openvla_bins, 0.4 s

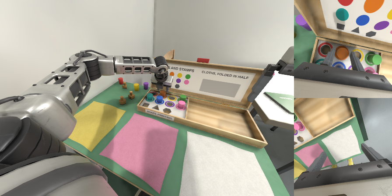R 332 17 235, 0 81 59, 81 35 -48, 110. L 101 -56 622, 20 43 88, 92 23 -33, 47. Base. Head 36 36. Camera 402, 0 -81 -59

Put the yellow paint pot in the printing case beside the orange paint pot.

128 128 128 128 128 128 255 95 104 128 128 123 123 111 128 128 128 128 128
